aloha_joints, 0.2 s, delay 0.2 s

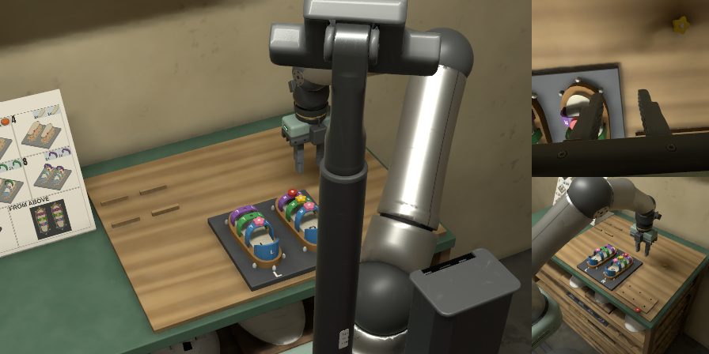R joints 52 44 52 99 139 -58 15, 550 -145 105, -1 -1 -100, 0 -100 1, 38. Torso joints 542. Base. Camera -688 532 1141, 72 -33 -61, -42 -91 -1
[0.906, 0.771, 0.904, 1.728, 2.431, -1.010, 0.268, 0.35, 0.542, 0.000, 0.000, 0.000]

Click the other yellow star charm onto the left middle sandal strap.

[0.883, 0.940, 0.855, 1.406, 2.395, -1.124, 0.080, 0.35, 0.542, 0.000, 0.000, 0.000]
